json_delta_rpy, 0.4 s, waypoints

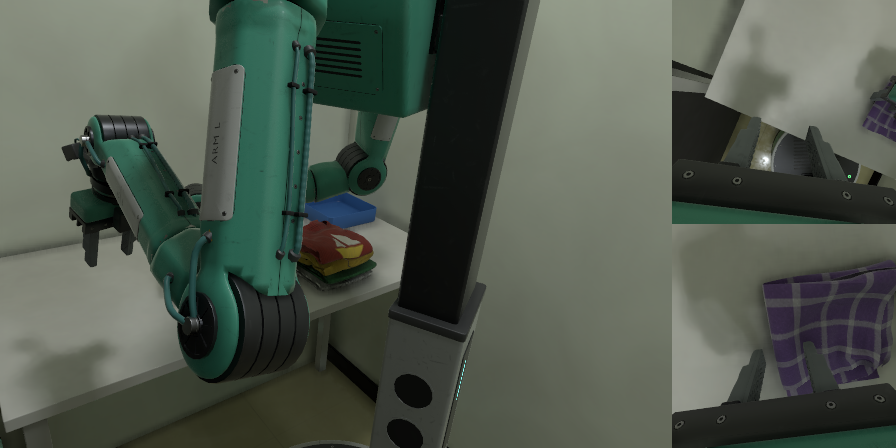R 401 -17 30, -3 -7 -100, -52 -85 8, 43. L 375 242 232, 30 -6 -95, -19 -98 0, 50. Base. Camera -238 712 603, 38 -84 -38, -89 -44 9

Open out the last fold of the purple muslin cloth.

{"right": {"position": {"x": -0.5, "y": -1.8, "z": -17.0}}, "left": {"position": {"x": 0.1, "y": -0.2, "z": -0.2}}}
